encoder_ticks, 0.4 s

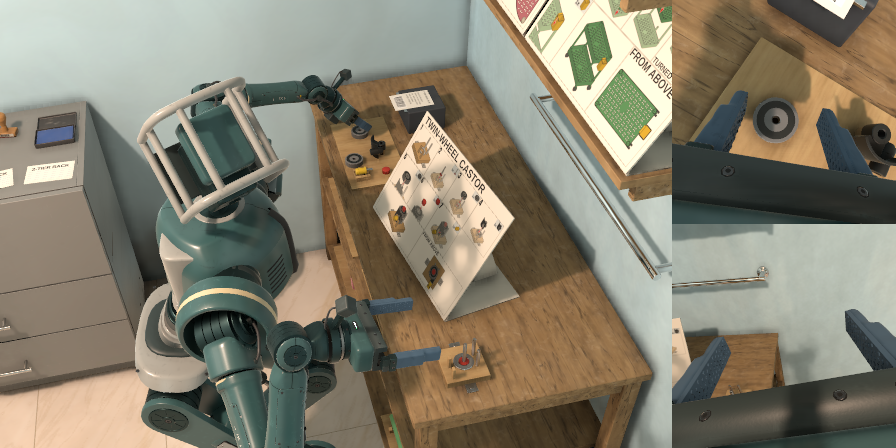R joints 28 59 37 138 -103 86 15, 381 -339 428, 95 25 -17, 27 -95 13, 110. L joints 98 115 -111 88 -99 36 8, 313 729 60, 57 33 -75, 50 -86 0, 67. Torso joints 257. Base. Camera 294 -1167 1436, -3 73 -68, 100 -1 -5
2369,2715,2474,3614,877,3026,2214,110,3168,3354,784,3054,927,2453,2140,67,257,0,0,2048

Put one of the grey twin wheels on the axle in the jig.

2370,2717,2473,3614,878,3026,2214,110,3189,3345,737,3034,930,2424,2133,67,257,0,0,2048
